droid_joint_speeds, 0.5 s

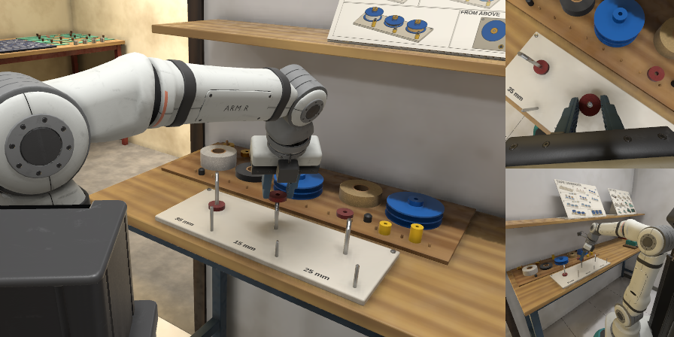R joints 52 -14 113 24 66 -60, 353 -245 83, 46 1 -89, 1 -100 0, 32. Torso joints 121. Base. Camera -397 -123 438, 92 -9 -38, -9 -100 3

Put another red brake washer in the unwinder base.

[0.01, 0.00, 0.04, 0.01, -0.03, -0.02, 0.80, 0.000, 0.000, 0.000, 0.000]
